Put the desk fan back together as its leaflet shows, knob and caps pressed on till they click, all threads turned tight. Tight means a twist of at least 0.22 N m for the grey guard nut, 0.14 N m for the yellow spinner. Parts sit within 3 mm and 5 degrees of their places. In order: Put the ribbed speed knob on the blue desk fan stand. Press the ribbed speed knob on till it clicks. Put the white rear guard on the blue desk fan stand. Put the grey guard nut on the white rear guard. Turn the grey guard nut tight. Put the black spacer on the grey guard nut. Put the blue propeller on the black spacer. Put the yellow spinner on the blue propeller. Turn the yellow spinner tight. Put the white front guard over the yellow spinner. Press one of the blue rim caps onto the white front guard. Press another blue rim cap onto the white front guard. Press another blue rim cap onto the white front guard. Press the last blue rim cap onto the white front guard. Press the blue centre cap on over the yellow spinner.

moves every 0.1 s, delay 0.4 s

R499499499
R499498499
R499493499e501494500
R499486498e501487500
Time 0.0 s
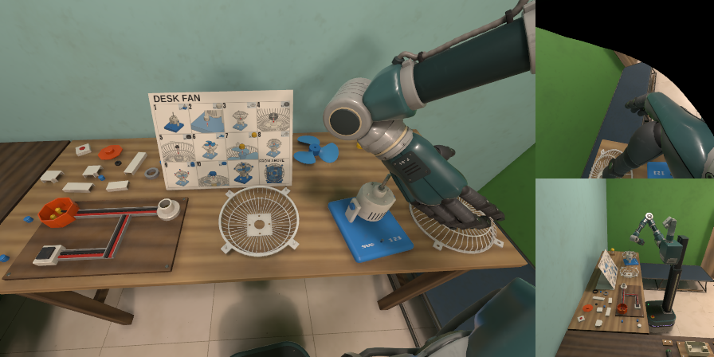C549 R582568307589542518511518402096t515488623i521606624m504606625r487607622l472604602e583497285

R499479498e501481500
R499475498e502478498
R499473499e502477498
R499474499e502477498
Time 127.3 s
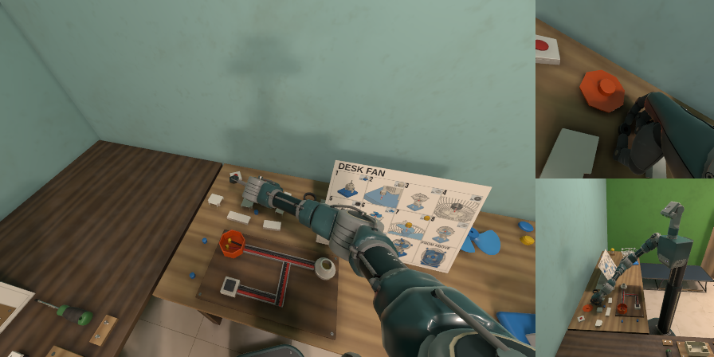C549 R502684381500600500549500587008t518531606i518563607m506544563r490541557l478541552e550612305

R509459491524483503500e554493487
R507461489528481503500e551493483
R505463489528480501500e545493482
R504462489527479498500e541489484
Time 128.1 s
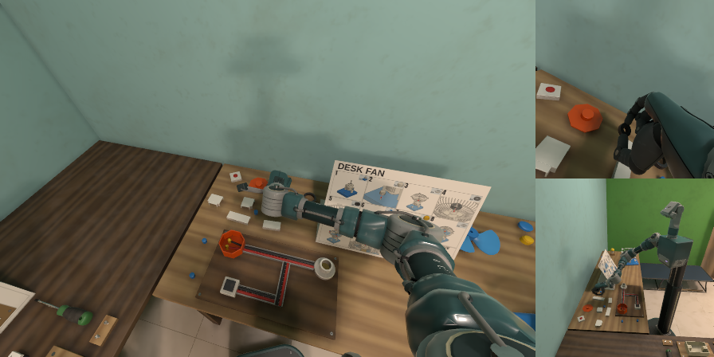C549 R507657379490590542521461590008t517531606i518563607m506545563r490543556l478542551e582607298

R503444484503474484500e532448499
R504449483502479487500e527454495
R504461483501484491500e521466492
R505471486501489494500e515475492
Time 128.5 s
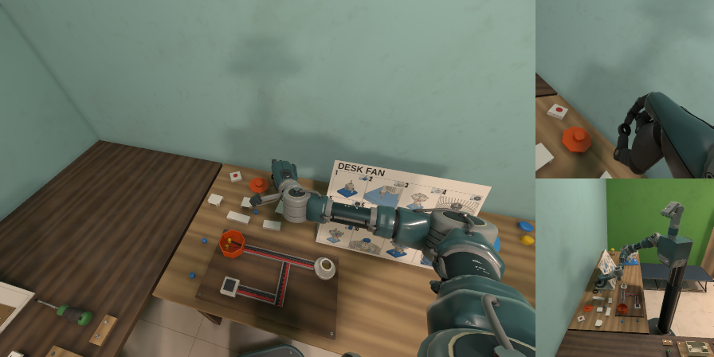C549 R508637375488584552480446582008t517531606i518563607m506545563r490543556l478542551e597592297

R504483490500494497500
hold
R499498498
hold
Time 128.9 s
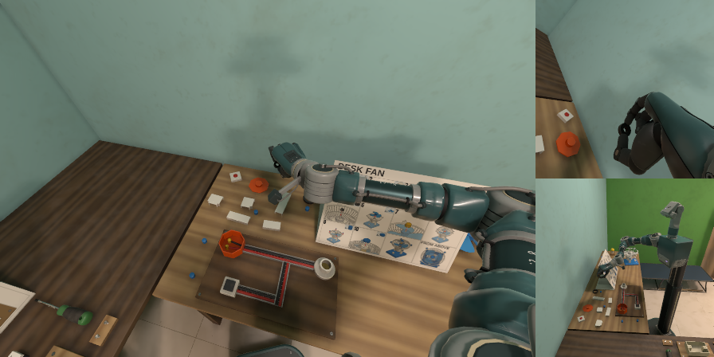C549 R510619369488585551450450571008t517531606i518563608m506545563r490543556l478542551e605577294

hold
hold
B499498500
B496494500
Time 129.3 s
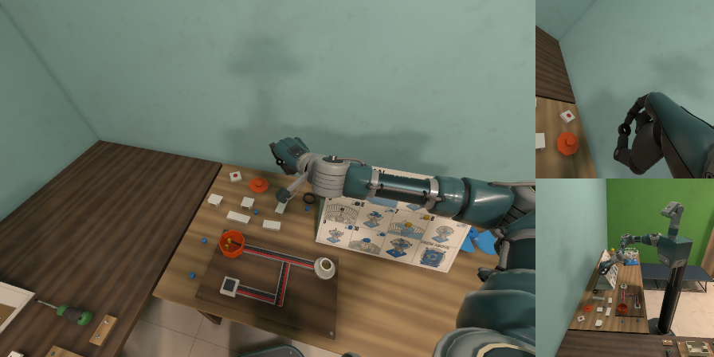C549 R511616367488585551447451569008t517531606i518563608m506545563r490543556l478542551e606575294

B493489500
B491484500
B488479499
B486475499
B483471500
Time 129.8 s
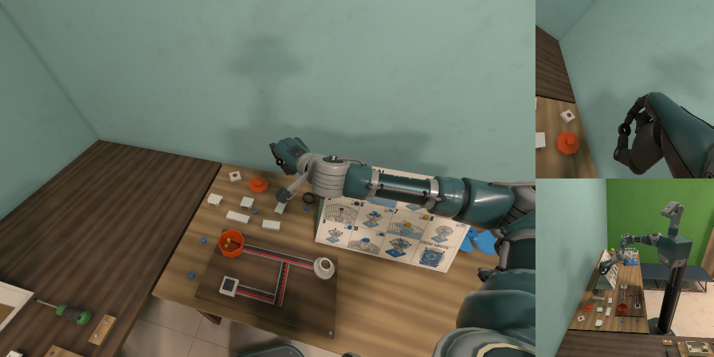C549 R512616367488585551447451569008t517531606i518563608m506545563r490543556l478542551e607575293

B481468500
B479464500
B477460499
B475457499
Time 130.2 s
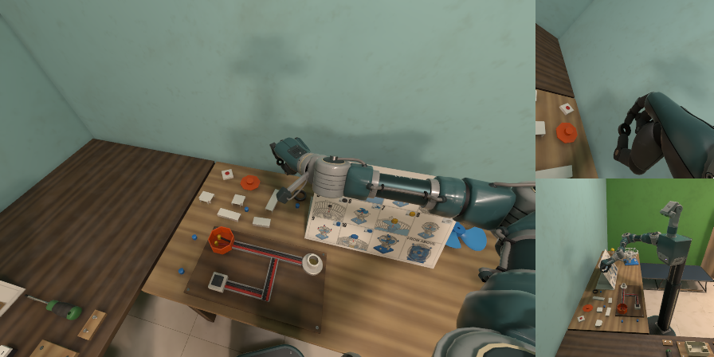C549 R512616367488585551447451569008t517531606i518563608m506545563r490543556l478542551e607575293

B473454499
B471451499
B470449499
B469447499
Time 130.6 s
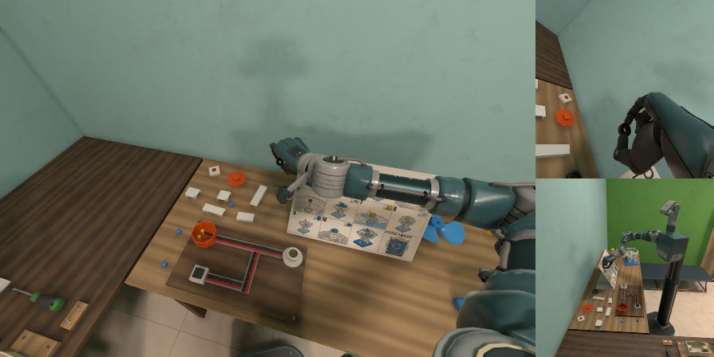C549 R511616367488585551447451569008t517531606i518563608m506545563r490543556l478542551e607575293

B468445499
B467444499
B467443499
B467443499
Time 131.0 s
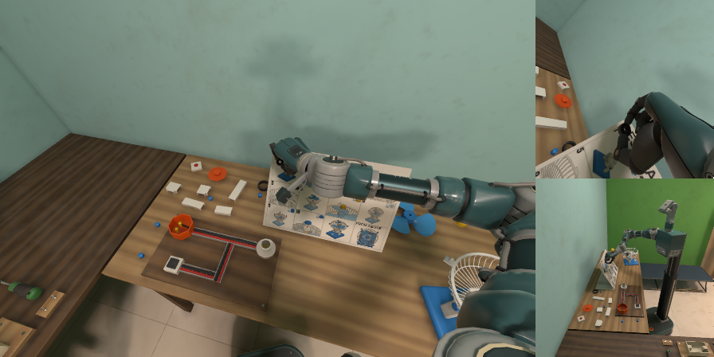C549 R511616367488585551447451569008t517531606i518563608m506545563r490543556l478542551e607575294

B467443499
B467443499
B467444499
B467445500
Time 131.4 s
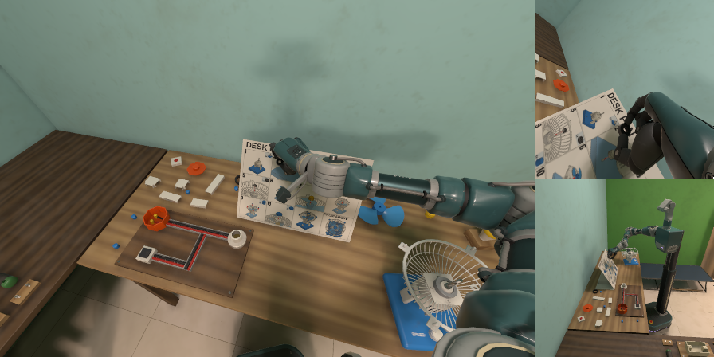C549 R511616367488585551447451569008t517531606i518563608m506545563r490543556l478542551e603575295

B468446499
B470447499
B471450499
Rt501505498i501493496 B472453500
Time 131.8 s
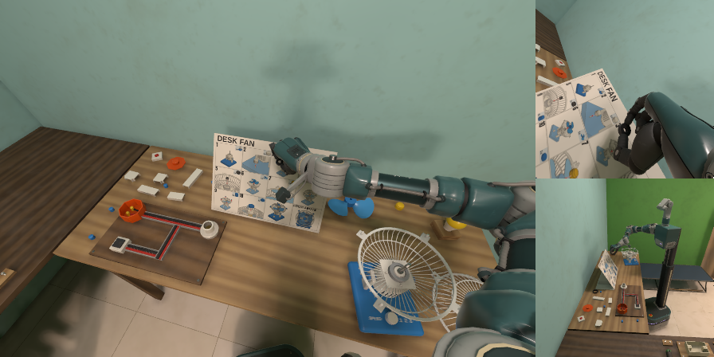C549 R511616367488585551447451569008t517531606i518563608m506545563r490543556l478542551e606575294

B474456499
B476458499
B478461499
B480465500
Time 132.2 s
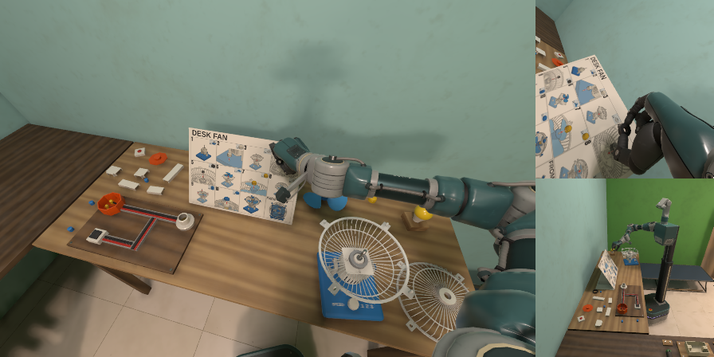C549 R511616367488585551447451569008t518531606i518563607m506545563r490543556l478542551e603575295

B482470500
B484474500
B487478500
B490482499
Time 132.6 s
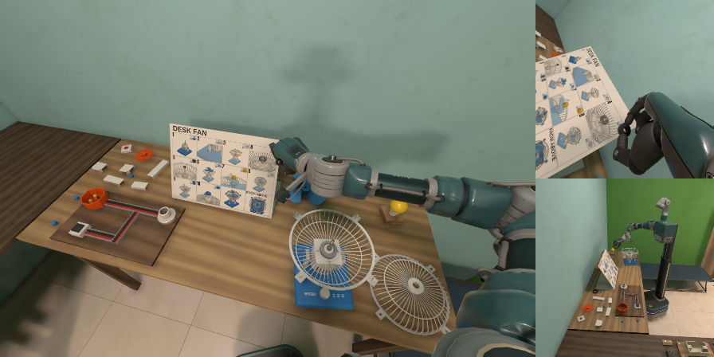C549 R511616367488585551447451569008t518531606i518563607m506545563r490543556l478542551e604575295

B492486499
B495491500
B497496501
hold
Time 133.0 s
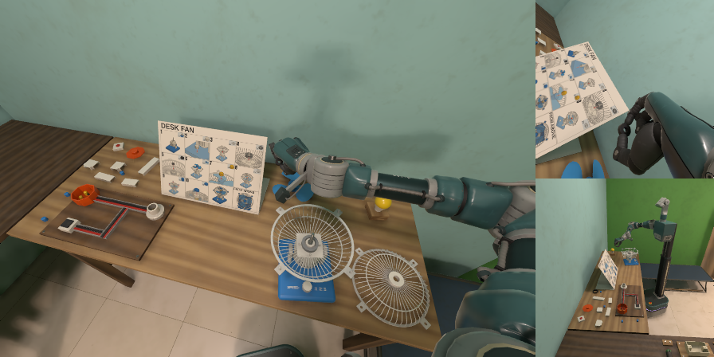C549 R511616368488585551447451569008t518531606i518563607m506545563r490543556l478542551e605575295

hold
hold
hold
R505497487500498499500
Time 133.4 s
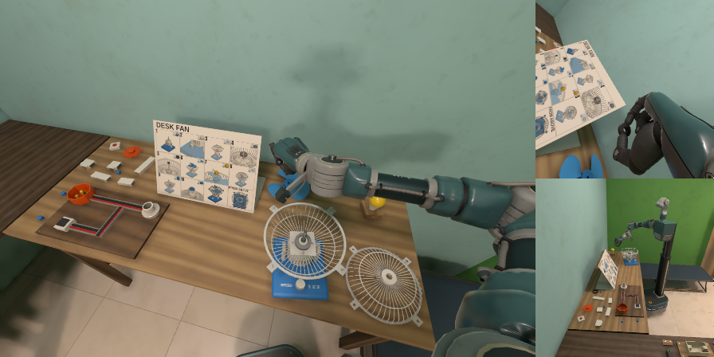C549 R511616367488585551447451569008t518531606i518563607m506545563r490543556l478542551e606575294

R509496475501495497500
R513496463501487491500
R514499459501479486500
R514501460501473483500
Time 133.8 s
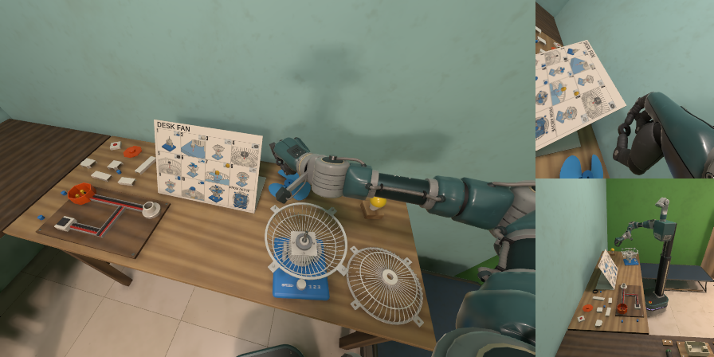C549 R512615366488585551446451569008t518531606i518563607m506545563r490543556l478542551e607575293

R512503463500472483500
R510504467500472484500t499506498
R508506470499474485500
R507507474496477487500
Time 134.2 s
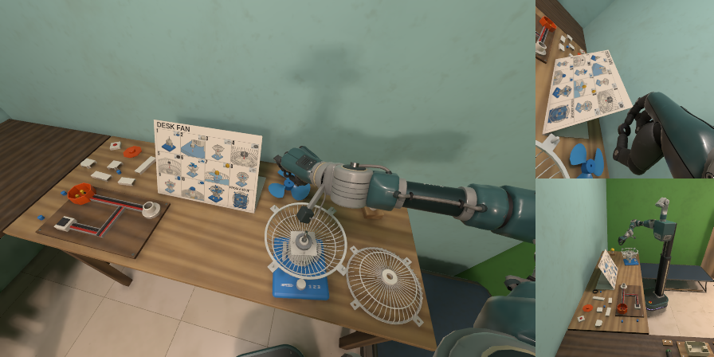C549 R518615349490587549419464547008t518531606i518563607m506545563r490543556l478542551e616567282

R505507478491480488500
R505507481487481489500e498491507
R505509480482481490500e494492514
R505512478478481491500
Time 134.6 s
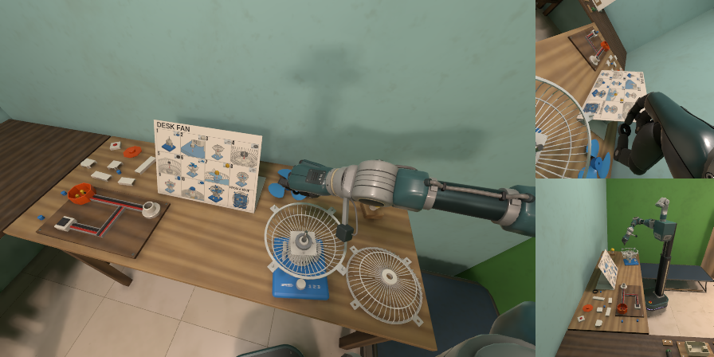C549 R522618338492590542403483517008t517531606i518563607m506545563r490543556l478542551e619560276

R505515477477483493500
R505517477480487495500
R505517480487493497500
R504516484494498498500
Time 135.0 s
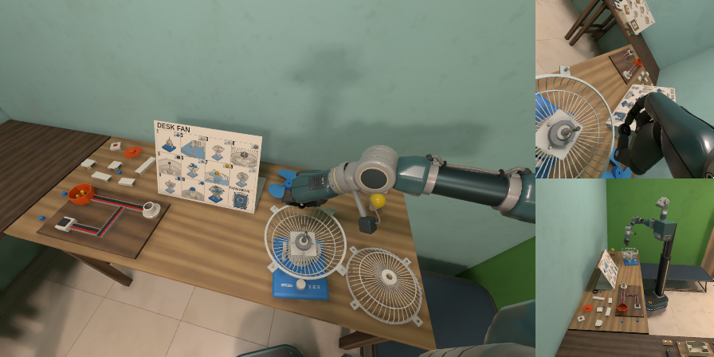C549 R525623330496598520400497496008t517531606i518563607m506545563r490543556l478542551e617558281

R502509490
hold
hold
hold
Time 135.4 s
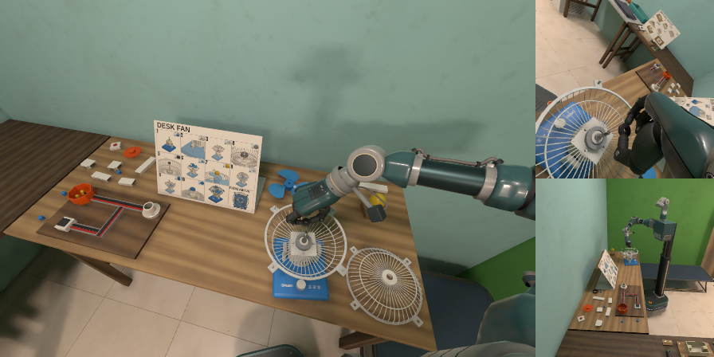C549 R527629321499600501401500484008t517531606i518563607m506545563r490543556l478542551e615560284

hold
R501504497
R503508495
R503510495
R501507497
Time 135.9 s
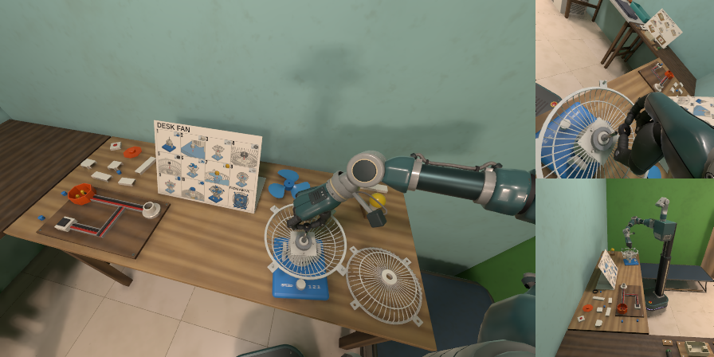C549 R527630321500600500401500484008t517531606i518563607m506545563r490543556l478542551e616560283

R500504499
hold
hold
hold
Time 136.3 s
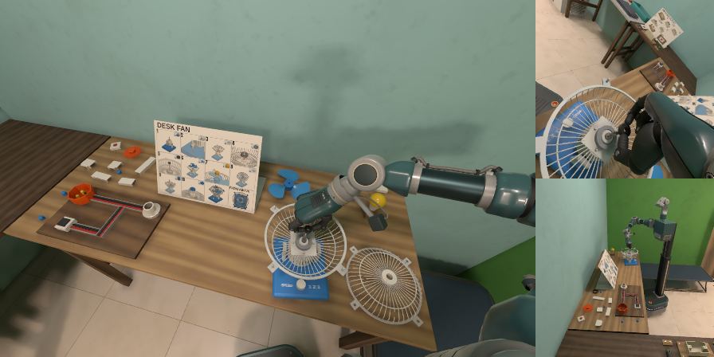C549 R528633320500600500401500484008t517531606i518563607m506545563r490543556l478542551e616561283

hold
hold
R498500498
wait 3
R499500499
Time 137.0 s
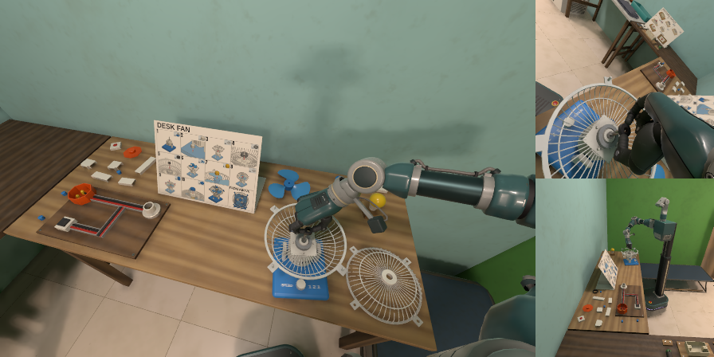C549 R529634320500600500401500484008t517531606i518563607m506545563r490543556l478542551e616561283

R498501499
R497503500
R497504500
R498505499
R499504499
R500503499
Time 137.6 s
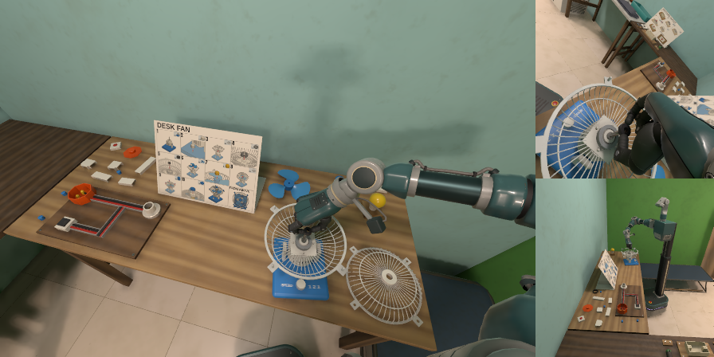C549 R528635320500600500401500484008t517531606i518563607m506545563r490543556l478542551e616561283

hold
R499500498
hold
hold
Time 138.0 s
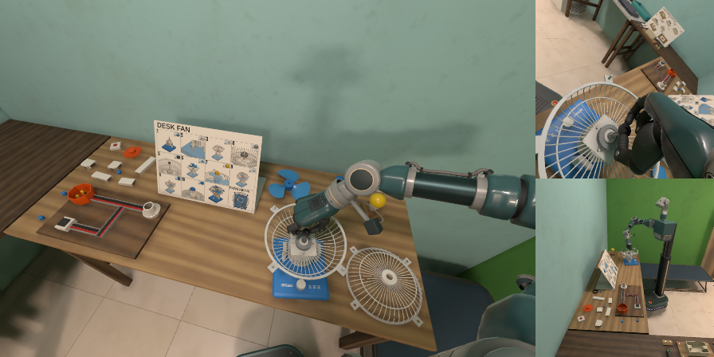C549 R528637320500600500401500484008t517531606i518563607m506545563r490543556l478542551e615562284

R499508499
R499517499
R500521499
R500519498e496502506
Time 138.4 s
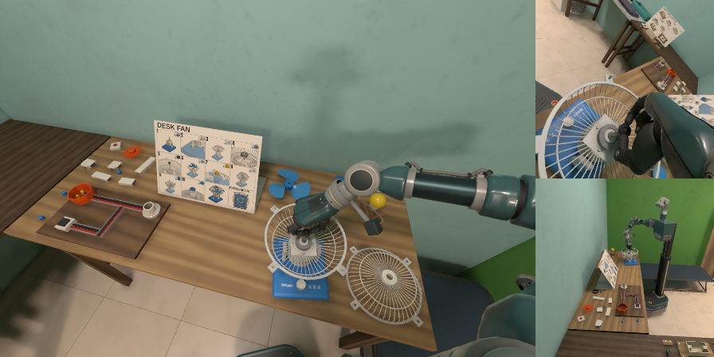C549 R528637320500600500401500484008t517531606i518563607m506545563r490543556l478542551e615562284

R500515498e497500505
R500511498500500499500e497502504
R500506498
R500503498500500500500
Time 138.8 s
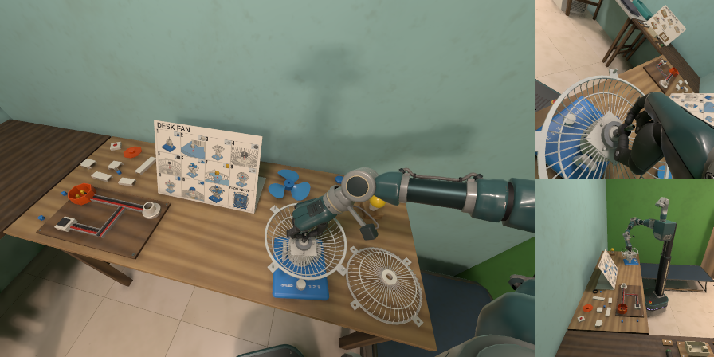C549 R528644320500600500401500484008t517531606i518563607m506545563r490543556l478542551e614563286

Rt502506498i501494497
hold
hold
Rt501503499i501497499
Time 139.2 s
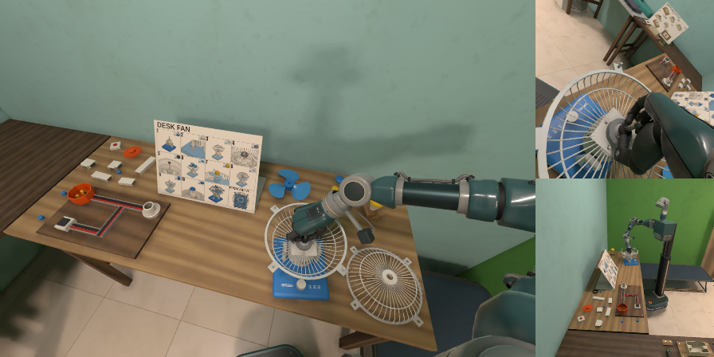C549 R528647320500600500401500484008t516531606i518563607m506545563r490543556l478542551e613563287

Rt499500500i500499500
Rt499499500i500501500
Rt500498500i500502500
Rt500497500i500502500
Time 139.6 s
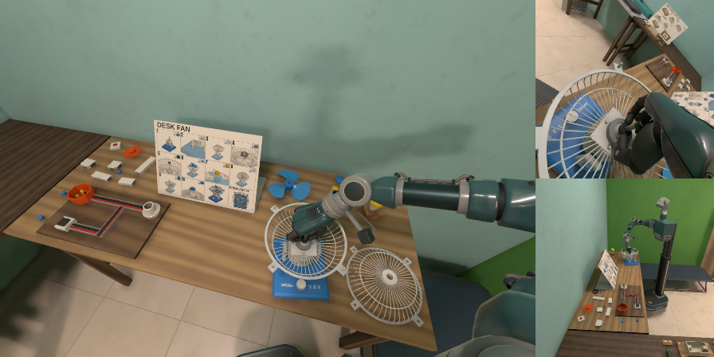C549 R528647320500600500401500484008t517531606i518564607m506545563r490543556l478542551e613564287

Rt500497500i500502500
R499499499t499496500i499503500
hold
hold
hold
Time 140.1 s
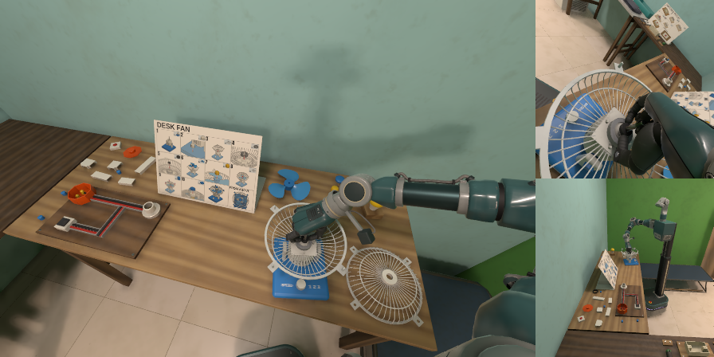C549 R528647320500600500401500484012t517529606i518566607m506545562r490543556l478542551e613564287

R499496499t501497500i500502500m500500502r500499502l500500502
R498489499m500499509r500498506l500499504
R498482498i500502500m500499508r500499504l501498506
R498479498m500500507r501497504l501499504
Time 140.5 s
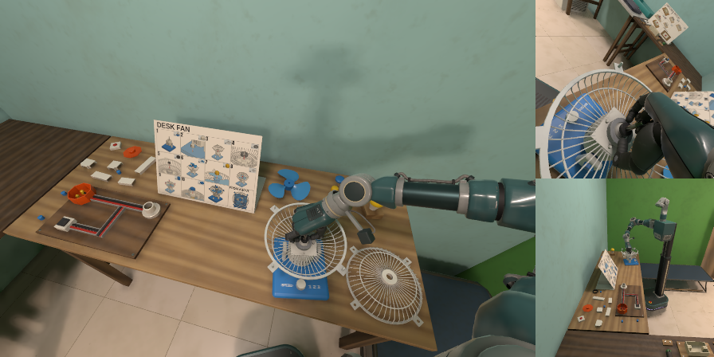C549 R528647320500600500401500484017t516525606i517569607m506545563r490543556l478542551e613564287

R499476499m500499504r500498504
R499470499m500500503l500500502
R499466499r500500502
R498464499r500501502
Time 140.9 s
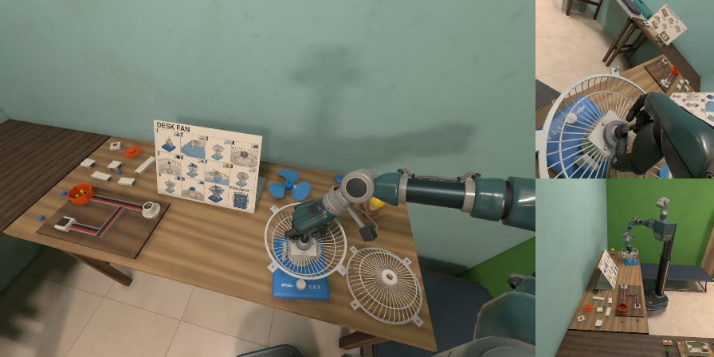C549 R528641320500600500401500484020t517522606i517571607m506544571r490541561l478540557e614562286

R498472499
R499485499l501499501
hold
hold
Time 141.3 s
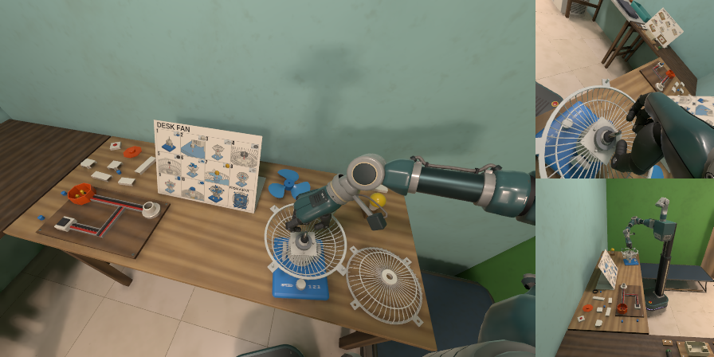C549 R528628320500600500401500484020t517522606i517571607m506544574r490540565l478540558e616559283

hold
R497499510500501500500t499497500i499503500
R495498524500502500500t498491503i498509503
R494500539502506500500t498490506i498510506e489497521
